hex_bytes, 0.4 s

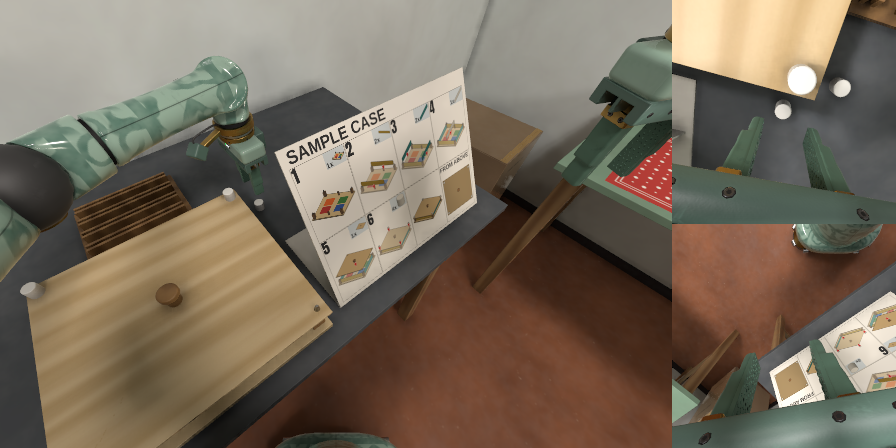R 291 210 243, 1 100 -1, -97 0 -24, 52. L -182 434 455, 0 100 -1, -65 0 76, 42. Base. Head 0 52. Camera 516, 0 79 62, 100 0 0

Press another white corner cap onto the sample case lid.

8008008008008008008707FF7FB9517F07F18199E8800800800800800
